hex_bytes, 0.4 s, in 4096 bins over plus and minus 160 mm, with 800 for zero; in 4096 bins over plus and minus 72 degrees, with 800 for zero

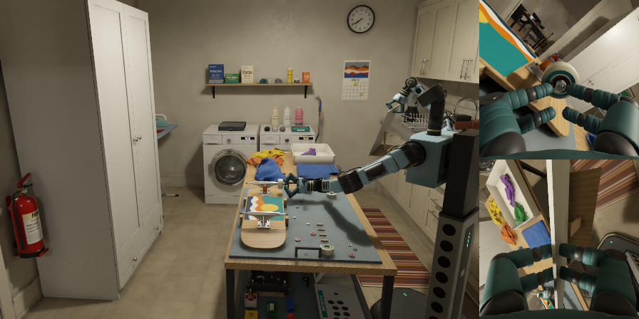R 979 327 2290, -37 90 23, 76 44 -48, 0, tips 19 -7 107, 19 5 107, -19 6 108, -19 -7 108. L 224 644 1815, -100 0 9, 6 -77 63, 16, tips 19 17 109, 19 -16 109, -19 -12 107, -19 12 107. Base. Camera 738, 0 26 96, 100 1 0

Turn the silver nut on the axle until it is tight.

800800800800800800FFF8008008008008008008008008008008008008548B17FC7FC803292D398007F08048008008008007F380C80081080E800800800
